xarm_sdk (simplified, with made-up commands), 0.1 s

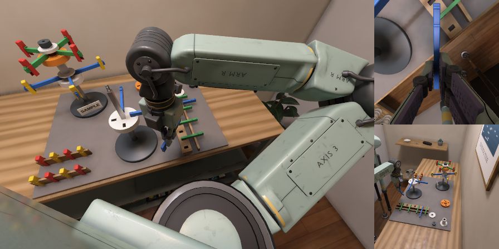R 432 154 156, 0 0 -100, -10 -100 0, 7. Base. Camera 226 24 538, 56 19 -81, 33 -95 0
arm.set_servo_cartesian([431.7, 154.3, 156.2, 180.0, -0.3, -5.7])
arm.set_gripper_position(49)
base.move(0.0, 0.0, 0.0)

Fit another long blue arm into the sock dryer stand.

arm.set_servo_cartesian([402.3, 184.4, 185.3, 179.8, 0.2, 17.3])
arm.set_gripper_position(1)
base.move(0.1, 0.1, 0.0)
